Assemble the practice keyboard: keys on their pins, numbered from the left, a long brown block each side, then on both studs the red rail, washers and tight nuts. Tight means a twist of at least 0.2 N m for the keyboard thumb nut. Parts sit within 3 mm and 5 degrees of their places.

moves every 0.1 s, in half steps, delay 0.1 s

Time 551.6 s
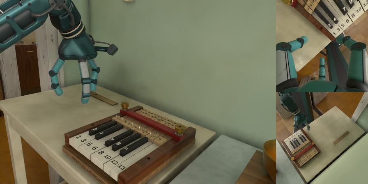C519 R463550387500600499449499414090t500446652i546527652m454527653e405521339

hold
hold
hold
hold
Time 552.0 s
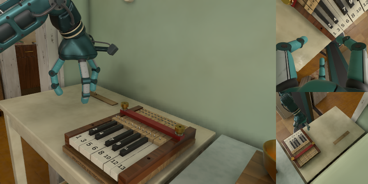C519 R463550387500600499449500414090t500446652i546527652m454527653e405521339

done
